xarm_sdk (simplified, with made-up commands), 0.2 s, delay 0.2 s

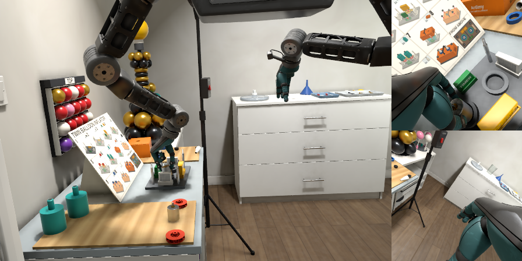R 370 -139 324, 0 0 -100, 100 -1 0, 96, tips 15 -12 123, 21 106 124, 4 106 125, -13 107 122. L 339 329 67, -7 -18 -98, -23 -96 19, 17, tips 15 -25 124, 16 -70 125, 7 -44 63, -10 -43 56. Base. Camera -834 117 476, 97 7 -22, 6 -100 -6
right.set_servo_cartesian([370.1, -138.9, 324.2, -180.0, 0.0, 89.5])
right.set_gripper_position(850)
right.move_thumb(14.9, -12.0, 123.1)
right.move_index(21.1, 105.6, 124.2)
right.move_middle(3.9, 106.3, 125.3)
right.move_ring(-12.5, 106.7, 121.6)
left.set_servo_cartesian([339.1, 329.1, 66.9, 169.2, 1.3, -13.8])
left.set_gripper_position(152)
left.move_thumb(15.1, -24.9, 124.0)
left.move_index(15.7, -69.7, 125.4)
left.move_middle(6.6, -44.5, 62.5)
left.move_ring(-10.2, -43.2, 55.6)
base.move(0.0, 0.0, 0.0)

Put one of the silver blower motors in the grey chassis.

right.set_servo_cartesian([370.2, -138.8, 324.2, -180.0, 0.0, 89.5])
left.set_servo_cartesian([339.0, 328.9, 63.5, 174.2, 1.3, -13.6])
left.set_gripper_position(19)
left.move_thumb(16.3, -41.2, 119.6)
left.move_index(17.3, -53.2, 120.3)
left.move_middle(6.6, -44.5, 62.4)
left.move_ring(-10.2, -43.3, 55.6)
